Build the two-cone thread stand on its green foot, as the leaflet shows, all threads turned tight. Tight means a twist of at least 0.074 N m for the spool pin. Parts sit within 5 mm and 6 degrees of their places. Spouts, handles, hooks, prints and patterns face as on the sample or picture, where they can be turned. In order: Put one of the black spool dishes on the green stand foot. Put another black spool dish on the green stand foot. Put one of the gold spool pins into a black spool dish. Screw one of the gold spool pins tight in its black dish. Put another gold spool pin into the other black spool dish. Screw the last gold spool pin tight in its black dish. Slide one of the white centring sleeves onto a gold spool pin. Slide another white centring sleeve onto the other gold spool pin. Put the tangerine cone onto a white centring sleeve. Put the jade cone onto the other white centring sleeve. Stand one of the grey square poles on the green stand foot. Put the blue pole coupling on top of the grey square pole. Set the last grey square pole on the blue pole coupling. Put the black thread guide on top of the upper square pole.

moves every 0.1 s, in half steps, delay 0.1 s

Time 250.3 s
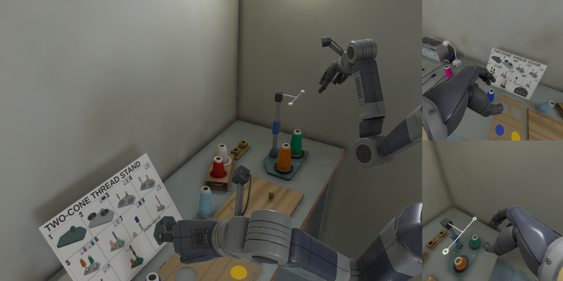C532 R595632552461590520538495592044t515517625i523576625m506576626r490540566l478539560e616652474 L486640386494571570600500508057t515490624i524417626m506417625r490460566l478461559e564662367

R502498499
hold
hold
hold
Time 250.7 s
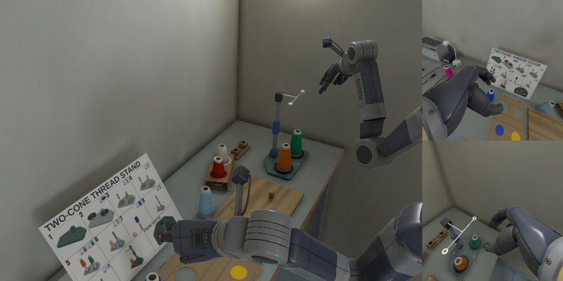C532 R595632552461590521538495592044t515517625i523576625m506576626r490540566l478539560e616652474 L486640386494571570600500508057t515490624i524417626m506417625r490460566l478461559e564662367

hold
hold
hold
hold
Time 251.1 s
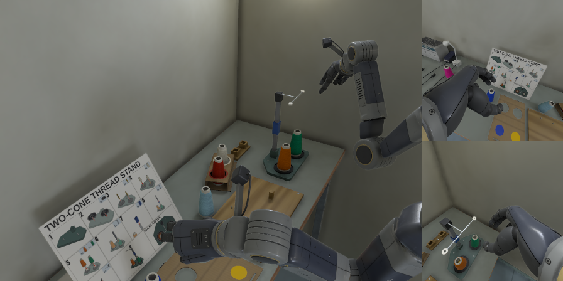C532 R595632552461590521538495592044t515517625i523576625m506576626r490540566l478539560e616652474 L486640386494571570600500508057t515490624i524417626m506417625r490460566l478461559e564662367

done
